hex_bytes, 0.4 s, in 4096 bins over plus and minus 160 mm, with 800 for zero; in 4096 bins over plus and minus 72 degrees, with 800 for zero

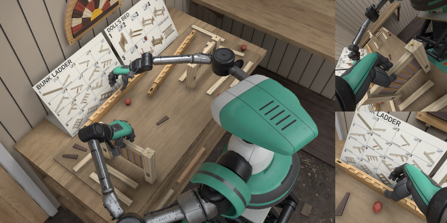R -246 1208 998, -28 94 -21, -88 -15 46, 37, tips 15 21 124, 21 72 126, 4 74 125, -12 74 122, -28 76 109. L -162 1096 624, 3 100 4, -72 4 -70, 12, tips 17 -33 124, 21 -61 126, 3 -57 125, -12 -54 122, -28 -54 109. Base. Camera 1320, 0 82 58, 100 0 0

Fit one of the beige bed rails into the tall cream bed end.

7AD8248E17FA81B802986800800800800800800800800800800800800800800800800800800800800800FFF800800800800800800800800800800800800800800800800800800
